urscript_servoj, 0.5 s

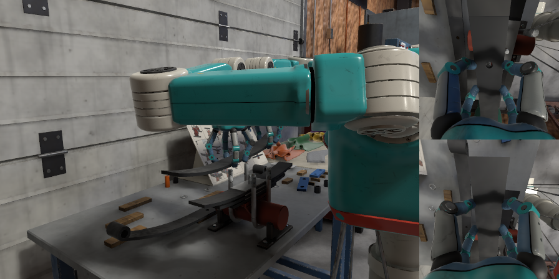R joints 93 46 -72 115 -80 98 136, 368 -135 205, -1 -16 -99, -68 73 -11, 58, tips 0 -37 123, 35 0 123, 0 34 122, -38 0 123. L joints 84 35 -62 109 -88 99 -48, 380 63 193, -1 0 -100, -74 -67 1, 58, tips 0 36 122, 36 0 122, 0 -36 122, -36 0 123. Torso joints 430. Base. Camera 19 756 381, 51 -84 -17, -86 -51 -3
servoj([1.6203, 0.7950, -1.2612, 2.0133, -1.3988, 1.7138, 2.3802]) # right
rq_move(138) # right
set_thumb([0.000, -0.037, 0.123]) # right
set_index([0.035, 0.000, 0.123]) # right
set_middle([0.000, 0.034, 0.122]) # right
set_ring([-0.038, 0.000, 0.123]) # right
servoj([1.4723, 0.6044, -1.0841, 1.8954, -1.5401, 1.7298, -0.8334]) # left
rq_move(138) # left
set_thumb([0.000, 0.036, 0.122]) # left
set_index([0.036, 0.000, 0.122]) # left
set_middle([0.000, -0.036, 0.122]) # left
set_ring([-0.036, 0.000, 0.123]) # left
set_torso([0.430])
set_base([0.000, 0.000, 0.0000])

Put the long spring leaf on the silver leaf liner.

servoj([1.6141, 0.8145, -1.2517, 2.1887, -1.3480, 1.6842, 2.6261]) # right
rq_move(168) # right
set_thumb([0.000, -0.016, 0.116]) # right
set_index([0.005, 0.002, 0.111]) # right
set_middle([0.003, 0.004, 0.110]) # right
set_ring([-0.006, 0.002, 0.111]) # right
servoj([1.4686, 0.5853, -1.0854, 1.9945, -1.5277, 1.7276, -0.8063]) # left
rq_move(167) # left
set_thumb([0.000, 0.011, 0.113]) # left
set_index([0.002, 0.002, 0.107]) # left
set_middle([0.000, -0.002, 0.108]) # left
set_ring([-0.002, 0.002, 0.108]) # left
set_base([0.000, 0.000, -0.0016])
